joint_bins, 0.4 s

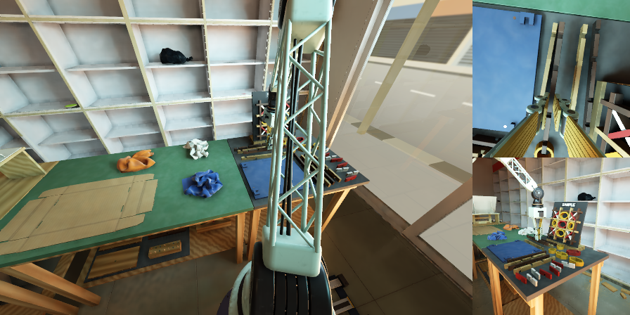R joints 57 37 99 0 43 -112, 456 -659 76, 0 0 -100, 82 -57 0, 11. Torso joints 28. Base. Camera 37 145 651, 52 -60 -61, -75 -66 0

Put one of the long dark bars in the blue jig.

131 111 163 128 109 123 0 128 128 128 128
